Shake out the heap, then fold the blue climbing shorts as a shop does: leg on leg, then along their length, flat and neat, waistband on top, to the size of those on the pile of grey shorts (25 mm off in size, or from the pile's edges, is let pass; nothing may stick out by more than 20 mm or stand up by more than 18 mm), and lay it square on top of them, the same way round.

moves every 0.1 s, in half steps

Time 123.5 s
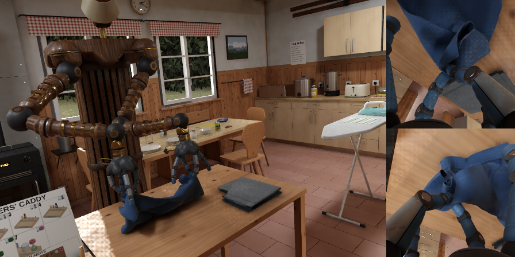C511 R418625541504600495592499540002t500493677i615500677m499515677r385500677e313529551 L491628590511598484438519576000t500503678i615500677m501484676r384500677e391565653

R522538468502500501500 L524538472
R522538468 L524538472
R524534467500500500500 L528536469500500500500
R524534467502500501500e547508500 L528536469
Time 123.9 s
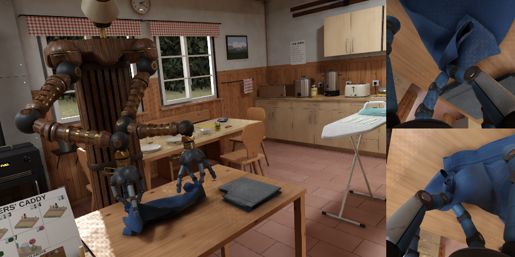C511 R423634533503600497592499540002t500493677i615500677m499515677r385500677e321533552 L497637583511598485438518577000t500503678i615500677m501484676r384500677e399565649

R524534467e550510502 L526534468
R525534465499500502500e551510504 L529534467
R524534467501500503500e555512506 L529534467499500502500
R525532465502500501500e557512507 L529534467
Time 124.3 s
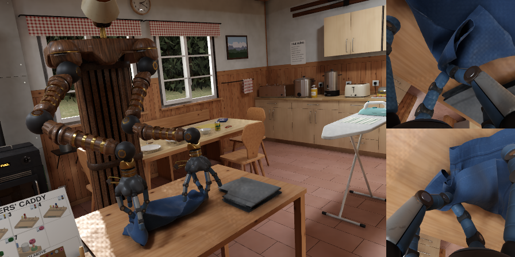C511 R429643525501600499591500540002t500493677i615500677m499515677r385500677e332535552 L503645575509598485438517577000t500503678i615500677m501484676r384500677e409563644

R526532464e558510508 L530532465
R526528464500500500500 L528528465
R522522473 L523522471500500500500
R516514481500500500500 L515514483
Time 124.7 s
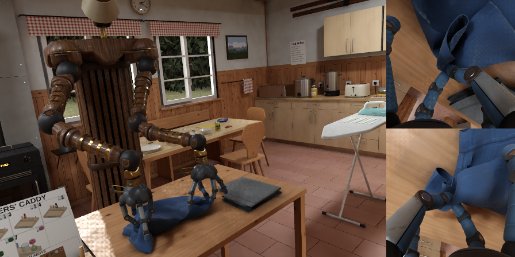C511 R434649517500600500591500540002t500493677i615500677m499515677r385500677e344536554 L509652567509599486438516577000t500503678i615500677m501484676r384500677e419560639

R507506490 L508506493
hold
hold
hold
